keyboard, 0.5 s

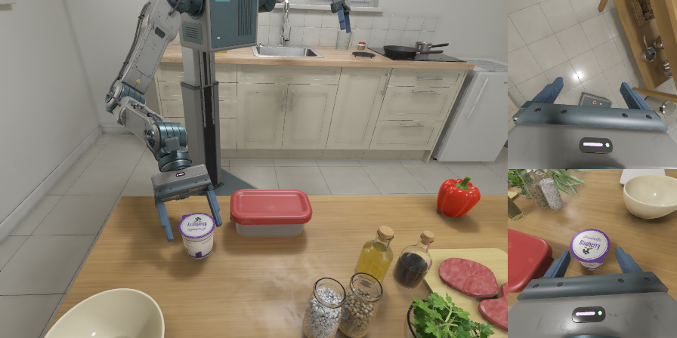R -103 398 397, 37 54 -75, -89 0 -45, 86. L 403 128 1343, 26 90 -34, -48 -19 -86, 110. Camera 1326, 2 54 84, 100 -4 0

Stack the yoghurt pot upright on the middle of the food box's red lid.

R> d9 f12 s16 x16
